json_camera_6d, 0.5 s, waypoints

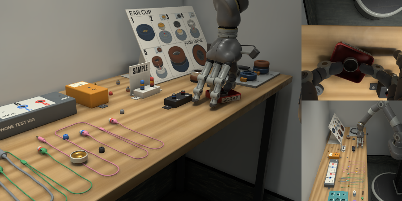R 230 -26 965, -1 94 33, -68 24 -69, 34, tips 0 -31 158, 30 102 172, 0 27 160, -30 104 172. Camera 326, 0 -94 -34
{"arm": {"position": [0.230, -0.026, 0.965], "rotation": [0.732, 0.229, -0.641, -0.681, 0.238, -0.693], "gripper": 0.034, "thumb": [0.000, -0.031, 0.158], "index": [0.030, 0.102, 0.172], "middle": [0.000, 0.027, 0.160], "ring": [-0.030, 0.104, 0.172]}}

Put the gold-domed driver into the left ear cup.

{"arm": {"position": [0.218, -0.084, 0.932], "rotation": [0.746, 0.227, -0.627, -0.666, 0.244, -0.705], "gripper": 0.043, "thumb": [0.000, -0.033, 0.158], "index": [0.030, 0.124, 0.157], "middle": [0.000, 0.033, 0.160], "ring": [-0.030, 0.124, 0.158]}}
